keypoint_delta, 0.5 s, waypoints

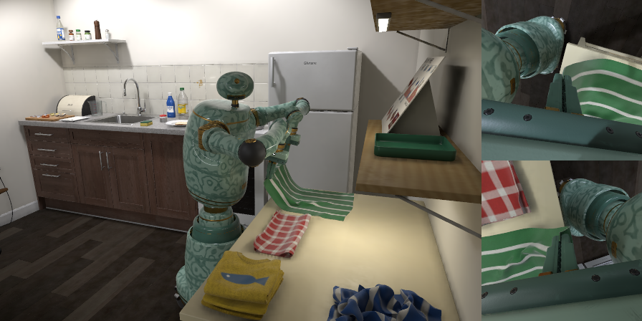R 114 472 1423, -20 98 8, -91 -22 34, 2. L 211 460 1698, -19 98 6, 92 20 -35, 2. Base. Camera 1392, -1 27 96, 100 2 0

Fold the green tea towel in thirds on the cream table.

R503505497489498503498499500 L492496502487497505496498502 B500500500
